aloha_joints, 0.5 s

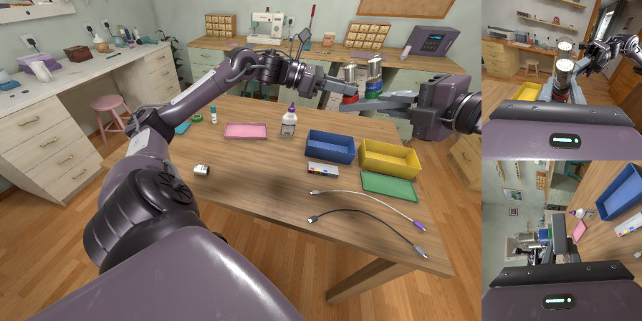R joints 91 14 -71 72 -40 16 157, 609 195 332, 20 92 -33, 13 -36 -92, 20. L joints 36 73 -12 99 -41 34 -100, 587 277 345, 57 -81 -11, -80 -58 11, 31. Torso joints 611. Camera 104 69 544, 41 57 -71, 81 -59 0
[0.624, 1.275, -0.216, 1.727, -0.710, 0.599, -1.747, 0.28, 1.588, 0.242, -1.240, 1.258, -0.699, 0.276, 2.742, 0.18, 0.611]

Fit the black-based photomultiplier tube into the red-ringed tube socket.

[0.607, 1.285, -0.221, 1.754, -0.687, 0.561, -1.773, 0.00, 1.551, 0.248, -1.212, 1.267, -0.651, 0.293, 2.725, 0.00, 0.611]
